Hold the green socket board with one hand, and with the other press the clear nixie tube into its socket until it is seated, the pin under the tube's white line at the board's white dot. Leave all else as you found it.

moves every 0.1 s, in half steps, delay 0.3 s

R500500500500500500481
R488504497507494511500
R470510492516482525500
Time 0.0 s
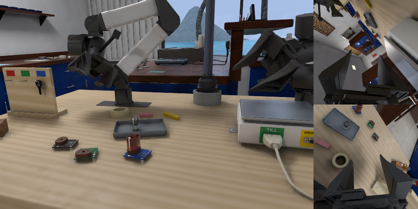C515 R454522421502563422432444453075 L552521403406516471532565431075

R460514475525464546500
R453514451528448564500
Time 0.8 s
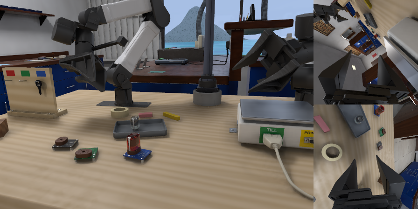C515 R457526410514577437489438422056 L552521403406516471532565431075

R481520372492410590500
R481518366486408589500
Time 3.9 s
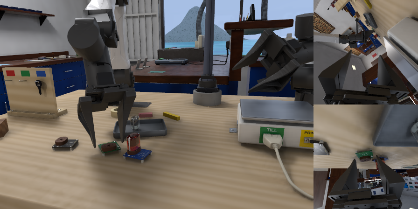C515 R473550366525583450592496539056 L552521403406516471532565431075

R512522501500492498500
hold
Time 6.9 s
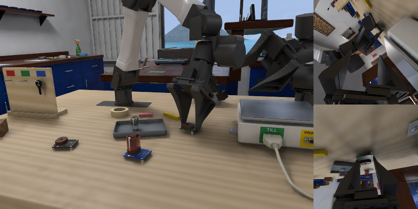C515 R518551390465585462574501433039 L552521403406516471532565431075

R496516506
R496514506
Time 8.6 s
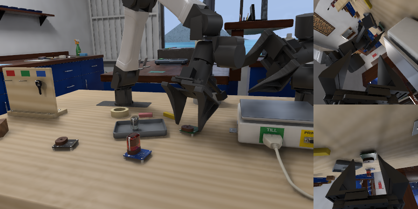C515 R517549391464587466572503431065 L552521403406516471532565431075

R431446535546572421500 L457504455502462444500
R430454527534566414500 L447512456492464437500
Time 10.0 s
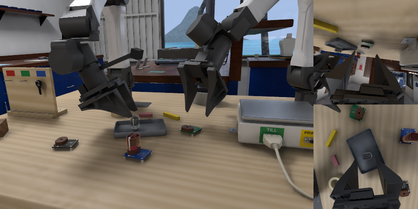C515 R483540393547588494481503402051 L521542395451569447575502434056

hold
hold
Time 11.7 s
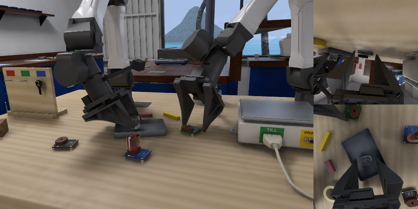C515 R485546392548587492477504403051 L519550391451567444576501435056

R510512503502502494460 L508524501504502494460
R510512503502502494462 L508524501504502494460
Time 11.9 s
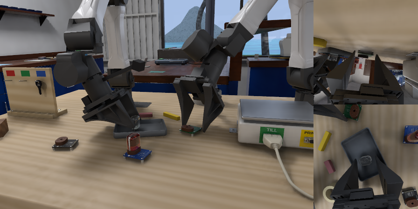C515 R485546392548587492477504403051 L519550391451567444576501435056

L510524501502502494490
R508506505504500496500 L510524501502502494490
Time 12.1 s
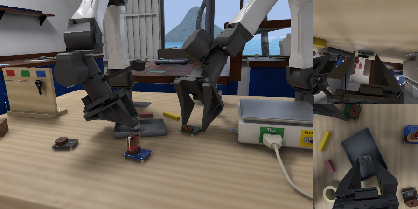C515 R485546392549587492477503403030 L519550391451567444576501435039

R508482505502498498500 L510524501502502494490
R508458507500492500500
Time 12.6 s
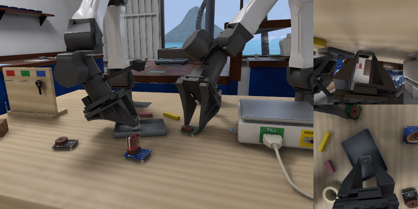C515 R485546392549587492477504403030 L519550391451567444576501435039

R550482501508406507500
R566496499510398505500
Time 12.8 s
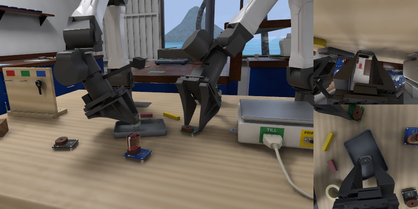C515 R486542392549587495483504401030 L519550391451567444576501435039

R574498497508396503500
R579500495508398501500
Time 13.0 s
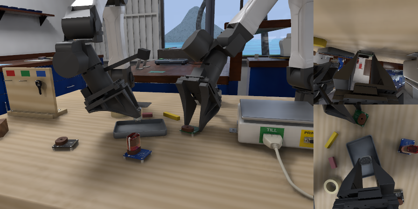C515 R488540390548588500497502400030 L519550391451567444576501435039

R577504495508402499500
R570510499508412499500
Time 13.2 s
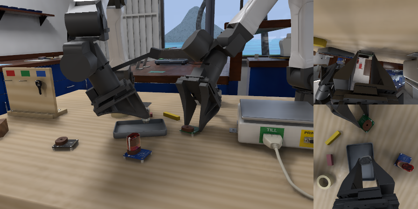C515 R493539387546588512520503402030 L519550391451567444576501435039

R558514506508426499500
R543514515508446501500
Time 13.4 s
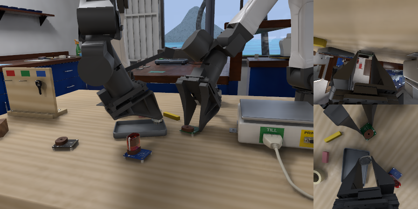C515 R502539383541588523547501412030 L519550391451567444576501435039

R529512520508464503500
R515508519
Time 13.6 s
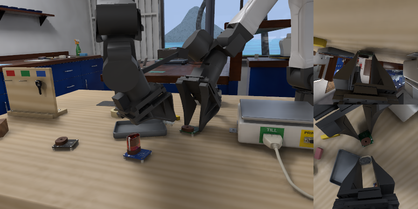C515 R508540381537588529563499422030 L519550391451567444576501435039

hold
hold
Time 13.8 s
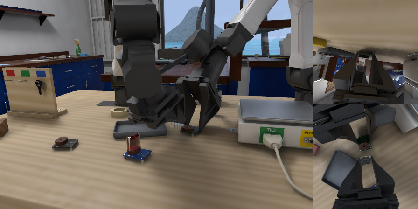C515 R512541382534588533571499429030 L519550391451567444576501435039

hold
hold
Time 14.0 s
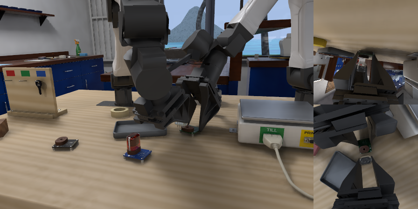C515 R513540383533588535573500431030 L519550391451567444576501435039

hold
hold
R514500503498498498500
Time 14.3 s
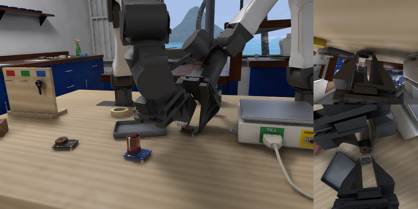C515 R513540383533588535573500431030 L519550391451567444576501435039

R528492504492504493500
R537490513
R541492521494504494500
R538484525
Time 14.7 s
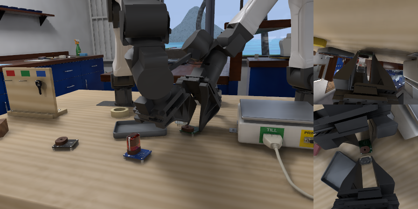C515 R513540383533588535573500431030 L519550391451567444576501435039

R533480520492502493500
R525478512
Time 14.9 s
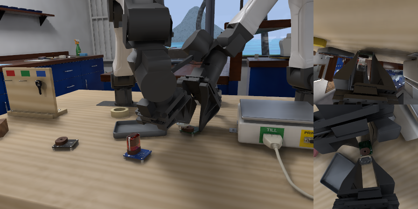C515 R514542385533587536573501431030 L519550391451567444576501435039

hold
hold
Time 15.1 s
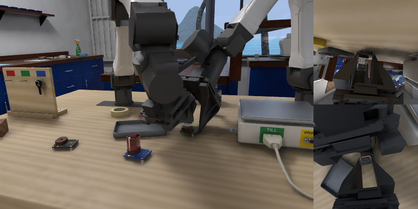C515 R516542387533587536573501432030 L519550391451567444576501435039

hold
hold
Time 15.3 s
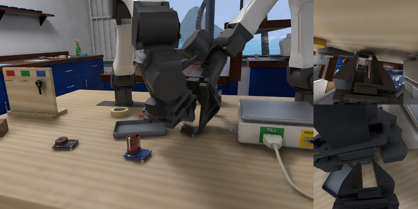C515 R517542389533587536573501432030 L519550391451567444576501435039

hold
R512482499494502494500
hold
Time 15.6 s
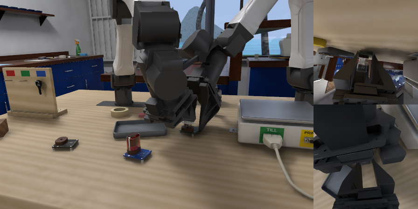C515 R517542388533587536573501432030 L519550391451567444576501435039

hold
R510498501500502494500
R510514501506502494500
R510520501508502495500
R510524503508502497500
R508526503
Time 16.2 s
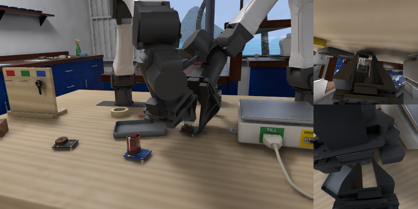C515 R518542388533587536573500432030 L519550391451567444576501435039

R506526502508502499500
R500530502506500502500
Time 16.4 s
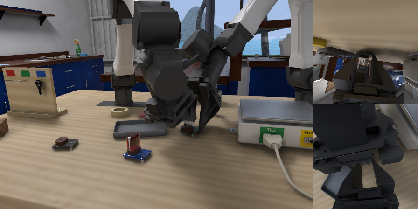C515 R518542389534587537573501431030 L519550391451567444576501435039

R492536499506500506500
R484540495505502508500
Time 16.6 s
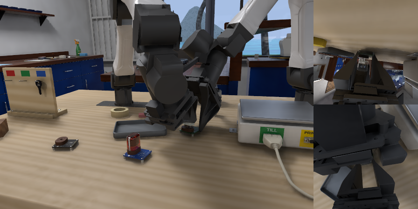C515 R518543389534586538573501431030 L519550391451567444576501435039

R477542490503504508500
R473544488503504510500
R469546486501504512500
R465546484
R461552481497502516500
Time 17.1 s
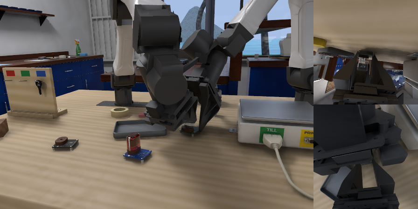C515 R517543388534586537572502431030 L519550391451567444576501435039

R463576481492496522500
R461602477486490529500
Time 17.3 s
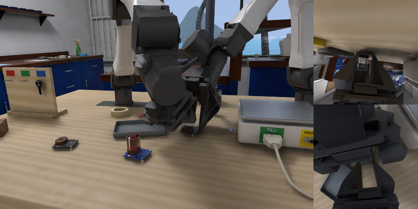C515 R517543388534586537572502430030 L519550391451567444576501435039

R458614475484488533500
R457612477
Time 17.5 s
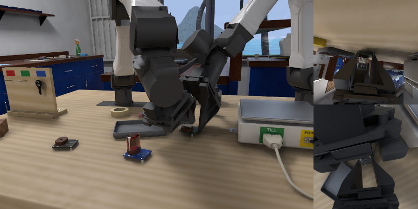C515 R516544388534586537571502430030 L519550391450566444576502435039

R475570488491492521500
R490526501497496510500
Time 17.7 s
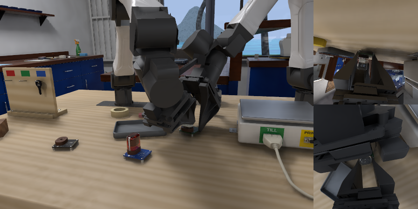C515 R516544387534586537571502430030 L519550391450566444576501434039

R494516504500498506500
R494516504
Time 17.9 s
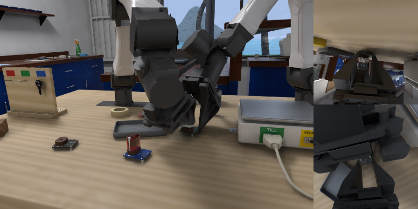C515 R517544388534586538572502430030 L519550391450566444576501434039

hold
R494518502
R490528497495496510500
R470574476480488523500 L512526501
R447626452465480538500
R432662437459482549500
R417690426454484559500
R409700424451480565500
R405704425451474567500
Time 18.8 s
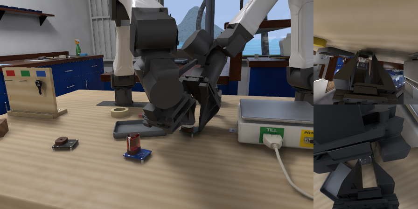C515 R517545388534587537572502430030 L519550391450566444575501434039

R405704427455476567500
R410696432458480563500
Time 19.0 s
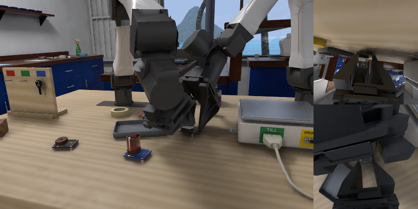C515 R517546388533587536572501431030 L519550391450566444575501434039

R433652447469484548500
R456598469480490531500
R479540489491494513500 L520532505505502488500
R498492506500498498500 L530540508505504484500
R507476511504500494500 L545554515508504476500
R511472513505500492500 L555562518510504473500
R506490506500500498500 L539546509507504480500
R500510498496498502500 L520528501505502490500
R498514498496496504500 L516524499502502494500
L514522499
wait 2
R498514498496496504524 L514524501504502494524
hold
L514524503504502494500
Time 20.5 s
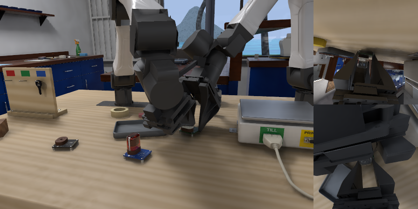C515 R517545388535586537572501430030 L519550391450566444575501434039

R498512498
R492494497 L517514511504500494500
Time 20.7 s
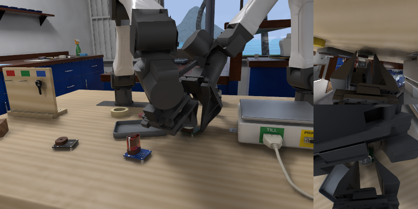C515 R517545388534586537572501430053 L519550390451566444576500435058

R484462495496496502500 L533492522502498494500
R477430486494496500500 L550472534502494494500
R474398476488494495500 L569454545503492492500
R473382462473496486500 L573426553
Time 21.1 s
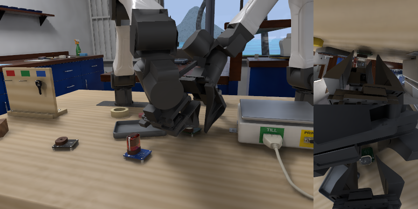C515 R517545388534586537572501430054 L519549390451566443576500435063

R473378456456498475500 L563404552498494500500
R474382464450500470500 L553404548498494502500
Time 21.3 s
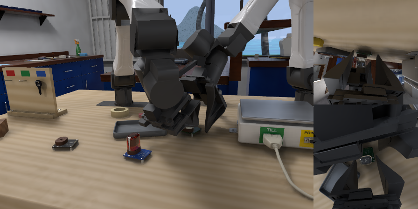C515 R516543388534586537572501431054 L520549391451567444576500435063

R478390472452500473500 L541410541498496506500
R485416481461500477500 L526426528497496508500
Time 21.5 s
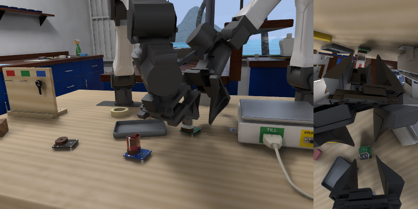C515 R515537384535587534572497431054 L523543396450567445576502435063

R493450491
hold
